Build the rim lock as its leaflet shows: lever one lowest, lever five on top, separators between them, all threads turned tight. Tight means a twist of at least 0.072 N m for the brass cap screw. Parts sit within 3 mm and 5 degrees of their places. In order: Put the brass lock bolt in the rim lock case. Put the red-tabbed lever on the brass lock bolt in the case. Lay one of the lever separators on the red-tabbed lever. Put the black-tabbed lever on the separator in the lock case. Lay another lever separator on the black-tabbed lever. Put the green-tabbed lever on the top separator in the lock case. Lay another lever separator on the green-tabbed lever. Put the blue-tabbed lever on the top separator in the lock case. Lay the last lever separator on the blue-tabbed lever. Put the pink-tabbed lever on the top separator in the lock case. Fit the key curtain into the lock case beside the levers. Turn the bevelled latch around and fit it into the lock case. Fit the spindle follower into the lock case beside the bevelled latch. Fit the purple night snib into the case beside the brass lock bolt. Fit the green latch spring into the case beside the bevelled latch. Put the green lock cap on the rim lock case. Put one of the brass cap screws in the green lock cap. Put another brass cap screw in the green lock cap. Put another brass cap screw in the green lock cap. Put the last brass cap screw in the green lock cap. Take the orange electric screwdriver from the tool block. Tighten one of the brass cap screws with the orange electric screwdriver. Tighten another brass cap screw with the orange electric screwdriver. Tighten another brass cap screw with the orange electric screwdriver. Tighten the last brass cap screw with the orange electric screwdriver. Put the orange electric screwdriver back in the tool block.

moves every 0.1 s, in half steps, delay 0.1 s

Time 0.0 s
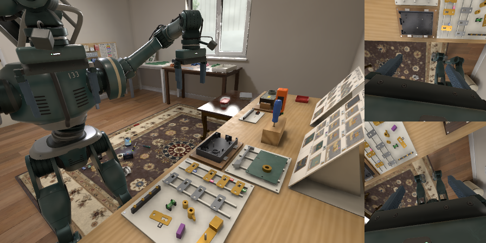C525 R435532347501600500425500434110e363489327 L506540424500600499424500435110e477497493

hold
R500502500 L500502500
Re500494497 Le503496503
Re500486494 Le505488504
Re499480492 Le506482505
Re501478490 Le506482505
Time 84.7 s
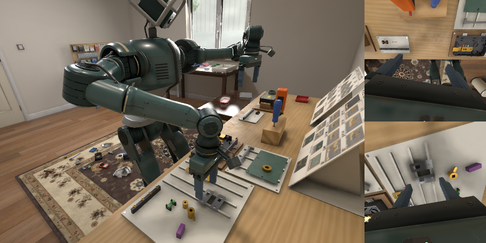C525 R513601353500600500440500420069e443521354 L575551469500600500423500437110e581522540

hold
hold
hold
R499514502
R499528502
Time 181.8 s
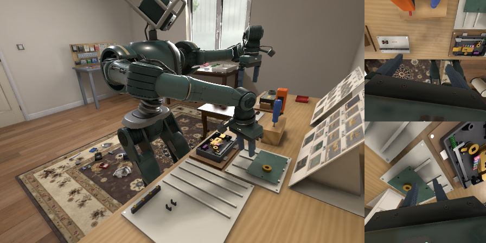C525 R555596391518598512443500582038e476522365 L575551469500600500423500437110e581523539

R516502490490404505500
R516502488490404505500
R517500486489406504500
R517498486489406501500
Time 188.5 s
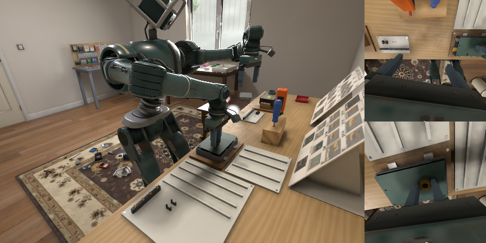C525 R530600413500600501440501420029e476521365 L575551469500600500423500437110e581523539

R500506500
hold
hold
hold
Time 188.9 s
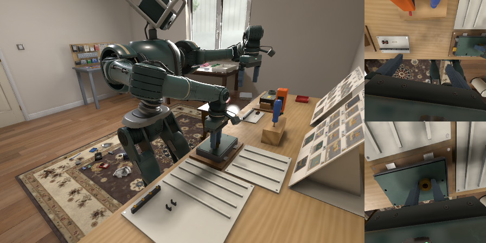C525 R530602413500600502440501420029e476522365 L575551469500600500423500437110e581523539

R500502500
R500504500
R501506498
R501506496
R500506494
R501506493497500500500
hold
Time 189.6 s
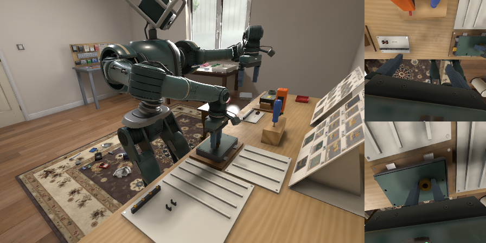C525 R530602413500600502440502420030e476523365 L575551469500600500423500437110e581523539

R500504497498500499500
R500504500
R500506503498500499500
R499506504
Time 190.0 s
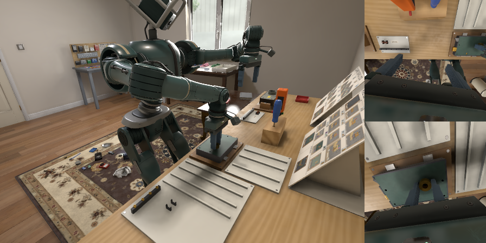C525 R530602412500600501440501420029e476523365 L575551469500600500423500437110e581523539

hold
hold
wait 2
R500498500
hold
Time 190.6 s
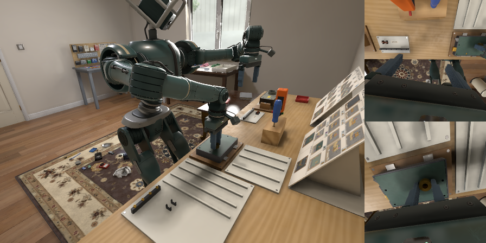C525 R530602412501600500440501420029e476522365 L575551469500600500423500437110e581523539

hold
hold
R500500500500500500510
R500500500500500500505
hold
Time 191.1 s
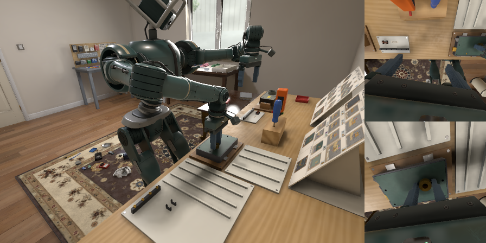C525 R530602412501600500440501420037e476522365 L575551469500600500423500437110e581523539

hold
hold
R499496502
R499492502
R499482502
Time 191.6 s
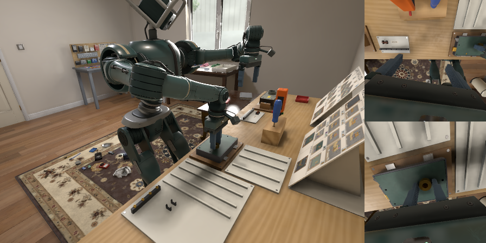C525 R530601413500600500440501420034e476522365 L575551469500600500423500437110e581523539

R491476492
R465472467
R439476442
R424486429
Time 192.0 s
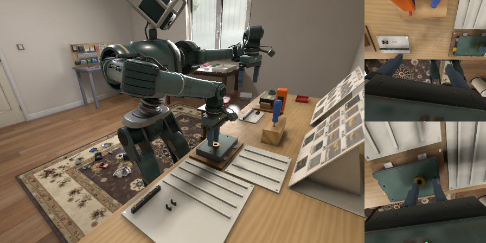C525 R525596408501600500440501420034e472520363 L575551469500600500423500437110e581523539

R423496427499500502483
R424500429
R424502426e394496479
R423502427e390496486
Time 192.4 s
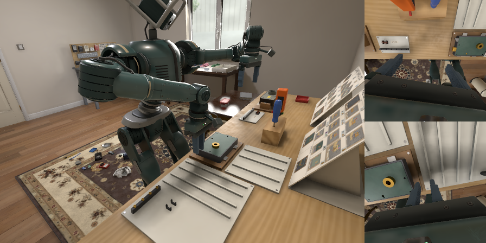C525 R509595393500600500440500420019e451519355 L575551469500600500423500437110e581523539

R423500427502500501500e388502495
R424500429e391506503
R424500429
R426502427
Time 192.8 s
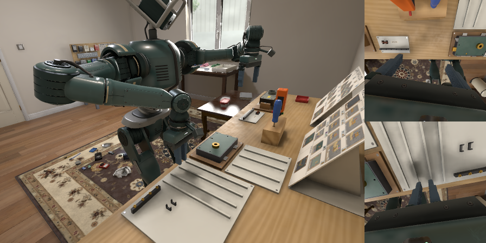C525 R493595377500600500440501420017e427519354 L575551469500600500423500437110e581523539

R429506430
R441516443
R455522458
R471522472
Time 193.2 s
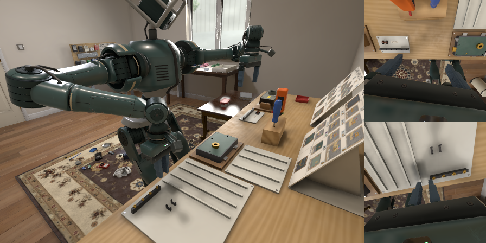C525 R479598364500600500440500420017e408522358 L575551469500600500423500437110e581523539

R483518483
R492512491
R495506496
R498502499
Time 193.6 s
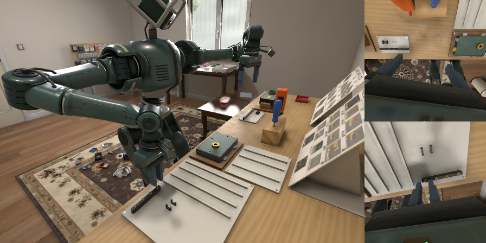C525 R476601361500600500440500420017e404523360 L575551469500600500423500437110e581523539

hold
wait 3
R500510500
R500522500
R500526500
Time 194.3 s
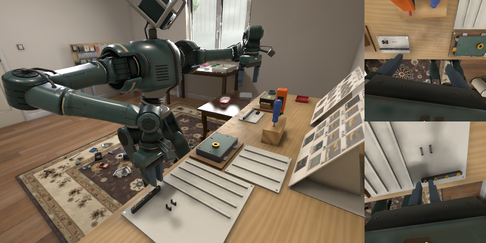C525 R475602361500600500440500420017e404523360 L575551469500600500423500437110e581523539

R500524500
R500516500
R500510500
hold
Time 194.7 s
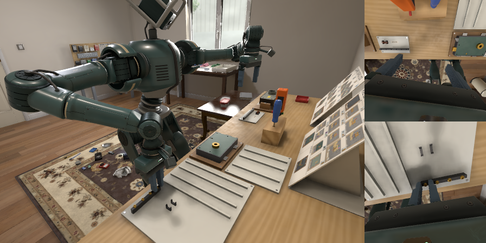C525 R475607361500600500440500420017e406524359 L575551469500600500423500437110e581523539

hold
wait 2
R500504500500502500482
hold
R500504500500500500500
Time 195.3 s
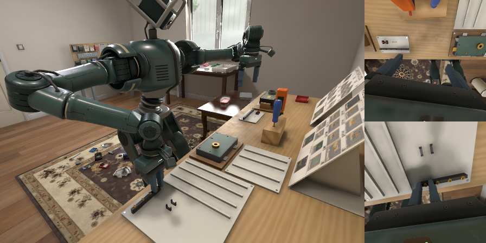C525 R475607361500600500440500420015e406524359 L575551469500600500423500437110e581523539

hold
hold
hold
R500492500
R500484500
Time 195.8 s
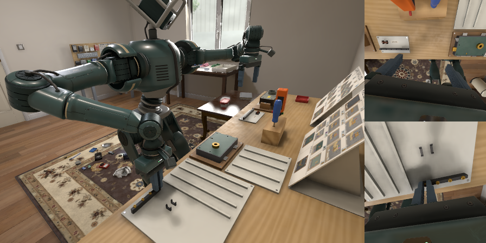C525 R476607361500600500440500420008e406524359 L575551469500600500423500437110e581523539

R500472500
R502464504
R521448521
R546436545
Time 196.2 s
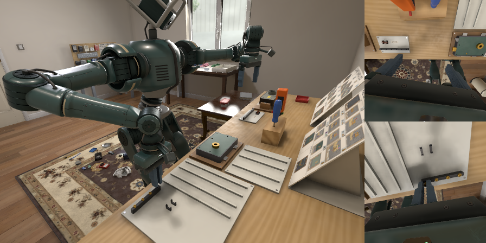C525 R476602361500600500440500420008e404524360 L575551469500600500423500437110e581523539

R565454565
R575482576
R579500580e610482477
R580502578
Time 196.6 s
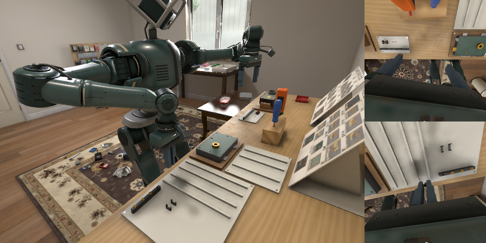C525 R488593373500600500440499420008e417521355 L575551469500600500423500437110e581523539

R580500578
R581500581
R581500581
R579500580e613496522
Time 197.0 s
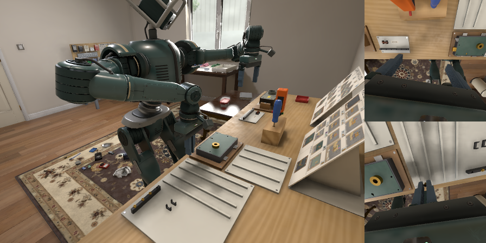C525 R505593390500600500439500420008e442519354 L575551469500600500423500437110e581523539

R579498580e614494533
R580498578
R582500579
R582502579
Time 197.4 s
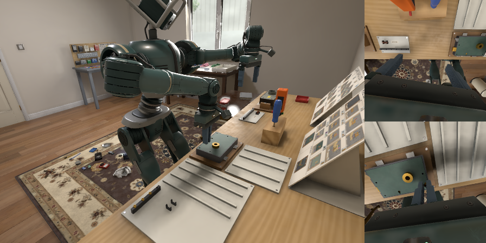C525 R522593407500600500439500420008e467518360 L575551469500600500423500437110e581523539

R581500581
R578500578
R565508565
R550514549
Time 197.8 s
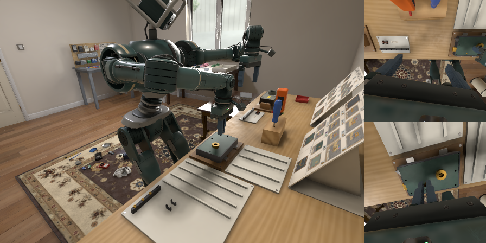C525 R539593424499600500439500420008e487520373 L575551469500600500423500437110e581523539

R533516532
R521514521
R512510511
R507506504
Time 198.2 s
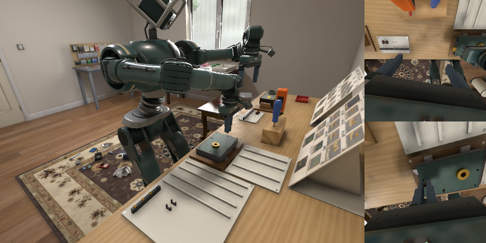C525 R547596432500600501439500420008e495523381 L575551469500600500423500437110e581523539

hold
hold
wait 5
R500502500
R500506500
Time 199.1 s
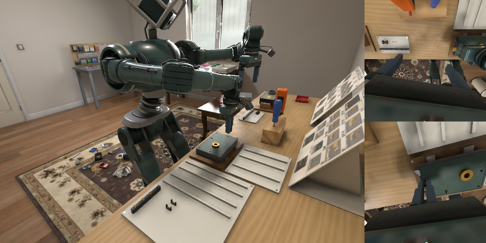C525 R548596433500600501440500420008e495524382 L575551469500600500423500437110e581523539

R500508500
R500510500
R500510500
R502510501
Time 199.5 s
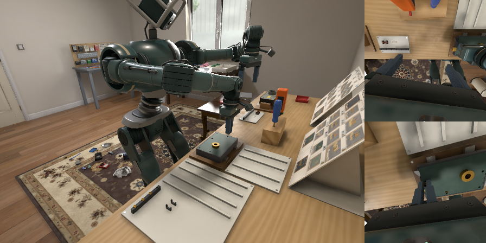C525 R548598433500600500439500420008e495525382 L575551469500600500423500437110e581523539

R502510501
R499510502
R498510499
R498510499
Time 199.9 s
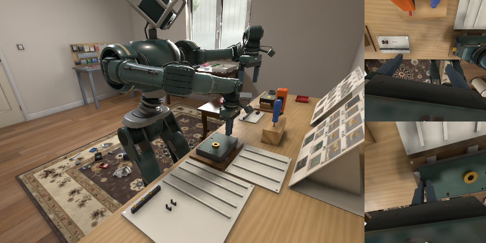C525 R548600433500600501440501420008e496526382 L575551469500600500423500437110e581523539

hold
R500504500
hold
hold
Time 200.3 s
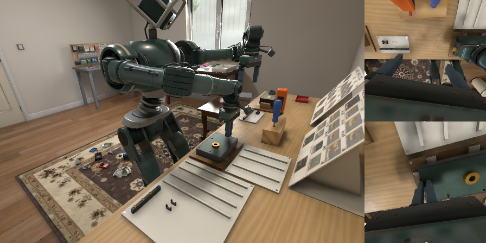C525 R548602433500600501440501420008e495527382 L575551469500600500423500437110e581523539

R501500498500500500510
R501500498500500500506
R500500500
hold
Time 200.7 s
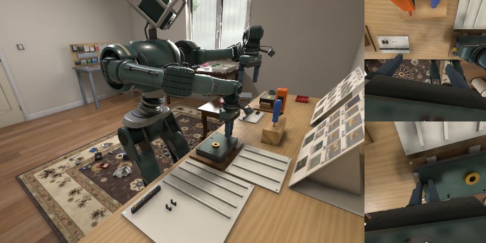C525 R548602433500600501440501420015e495527382 L575551469500600500423500437110e581523539

R500498500
R500486500
R495472496
R470468471e474470469 Le500502500
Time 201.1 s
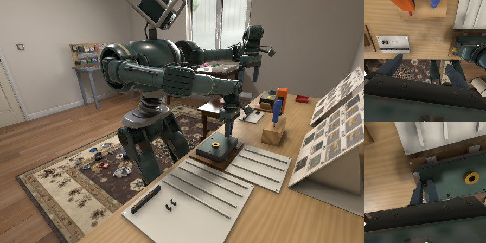C525 R548601433500600501440501420014e495526382 L575551469500600500423500437110e581523539

R444472443
R428484427
R425494424502500501504
R425500424
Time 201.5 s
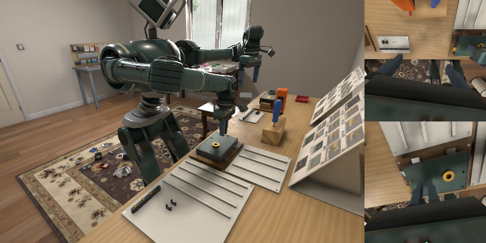C525 R538595423501600501440501420014e486521372 L575551469500600500423500437110e581523539

R425500424499500502500
R425500424
R425500424
R425500424
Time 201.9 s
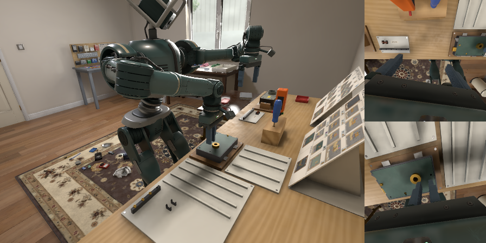C525 R522595407500600501440501420018e467520360 L575551469500600500423500437110e581523539

R425500424e396492473
R425502424e391492479
R425500424
R425500424
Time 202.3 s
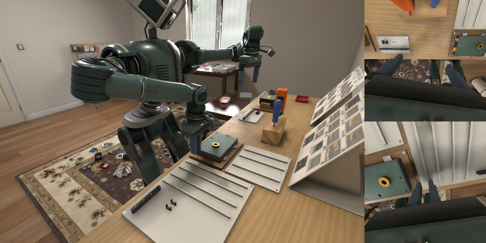C525 R507595391500600500440501420018e444519354 L575551469500600500423500437110e581523539

R425500424
R425500424
R425500424
R427502426500500500500
